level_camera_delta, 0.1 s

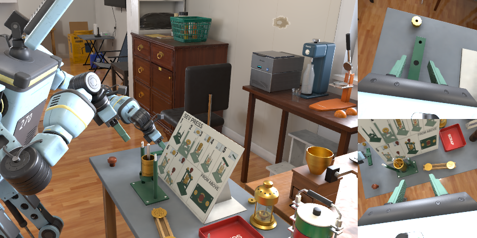R -176 451 1042, 48 85 21, 41 -1 -91, 60. L -61 730 1531, 50 83 25, 45 1 -89, 56. Base. Camera 765, 1 35 94, 100 -2 0

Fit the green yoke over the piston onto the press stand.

R500500500 L500513501500501500500 B500500500
